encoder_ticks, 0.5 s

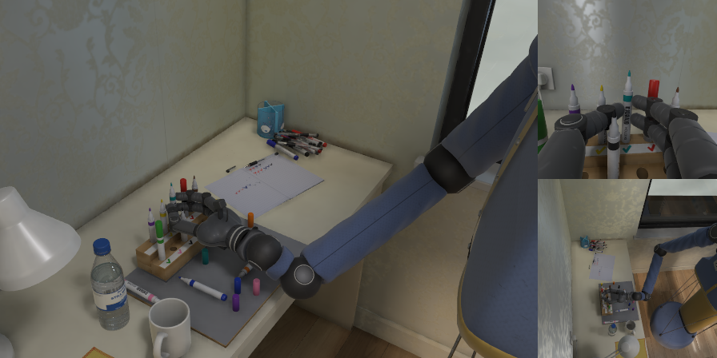R joints 24 28 -74 90 71 -26 117, 834 -167 127, 99 -17 -2, -17 -99 -1, 9, tips 0 -16 176, 15 15 179, -15 15 178. Torso joints 863. Base. Camera 151 670 922, 39 -74 -56, -87 -48 3
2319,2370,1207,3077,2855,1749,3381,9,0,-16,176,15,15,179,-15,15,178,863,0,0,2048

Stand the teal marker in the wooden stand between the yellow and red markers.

2316,2362,1200,3045,2853,1761,3406,0,0,-13,175,15,12,177,-15,12,178,863,0,0,2048
